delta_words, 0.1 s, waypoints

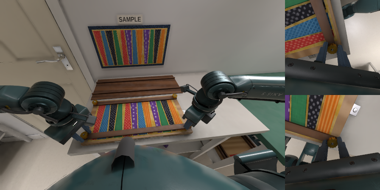R 197 370 199, 0 100 0, 78 0 63, 26. L -225 370 151, 0 100 -1, -40 0 -91, 26. Base. Head -8 45. Camera 415, 0 71 71, 100 0 0

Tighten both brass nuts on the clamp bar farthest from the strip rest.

R left 1 cw 42 close 13 L away 1 cw 41 close 13 B500500500 E500498
